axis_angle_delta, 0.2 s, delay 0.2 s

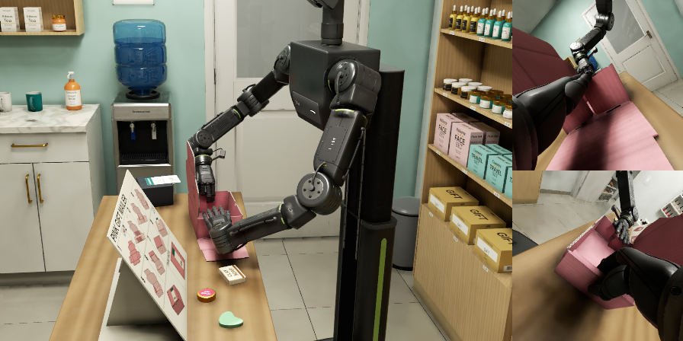R 370 -209 46, -1 4 -100, 9 100 4, 5, tips 12 28 104, 19 45 104, 5 46 103, -9 37 47, -18 36 43. L 379 -2 12, -20 -59 -78, -1 80 -60, 23, tips 39 -90 62, 23 -121 81, 4 -129 86, -15 -122 82, -32 -105 69. Base. Camera 802 1561 768, -30 -90 -32, -95 32 1

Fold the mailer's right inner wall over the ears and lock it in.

right position: 0.1 -0.1 0.4; rotation: 1.00 -0.07 -0.07 11.7; gripper: 0.0; thumb: 0.3 2.0 -0.8; index: -0.1 -0.4 -0.1; middle: 0.0 -0.3 -0.1; ring: 0.0 -0.1 0.0; little: 0.1 0.0 0.0
left position: -0.3 0.0 -1.0; rotation: 0.63 0.78 -0.05 1.6; gripper: 2.4; thumb: 0.3 0.1 0.1; middle: 0.0 0.0 0.0; little: -0.2 0.5 0.5
base: 0.0 0.0 0.0
